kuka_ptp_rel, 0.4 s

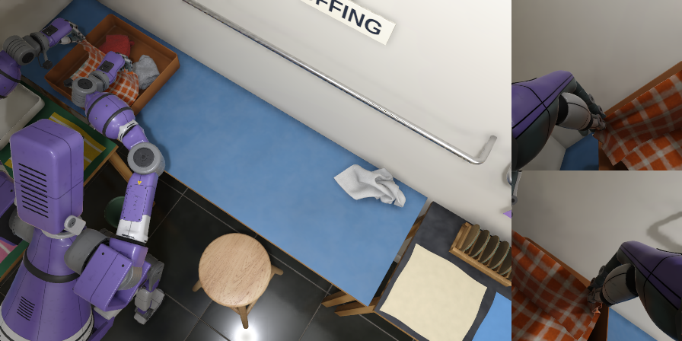R joints 135 -14 -84 64 31 -77 79, 666 221 932, 47 7 -88, 88 6 48, 0, tips 15 41 125, 22 51 126, 5 50 126, -12 47 122. L joints 125 72 -70 87 75 -42 12, 684 415 940, 47 -2 -88, -88 10 -47, 0, tips 16 -45 125, 22 -55 127, 3 -47 125, -13 -47 122. Torso joints 217. Base. Camera 156 -570 2126, 31 16 -93, 49 -87 1

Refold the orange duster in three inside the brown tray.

R: PTP_REL {A1 -1.52, A2 -0.09, A3 -0.68, A4 -0.51, A5 -1.10, A6 0.85, A7 0.46}
L: PTP_REL {A1 -1.65, A2 -0.33, A3 -0.30, A4 -0.29, A5 -0.94, A6 1.86, A7 0.60}
